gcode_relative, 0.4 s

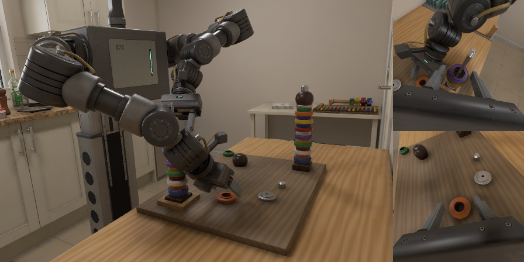R 593 -117 57, 3 72 -69, 100 -5 0, 70. L 486 -185 206, 31 -65 -70, -91 -42 0, 60. Camera 989 -715 379, -61 76 -22, 78 62 -5

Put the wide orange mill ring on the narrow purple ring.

T1 G91 G1 X-1.0 Y0.9 Z-11.1 A0.0 B0.0 C0.5 S69.7
T2 G91 G1 X-11.3 Y27.7 Z5.7
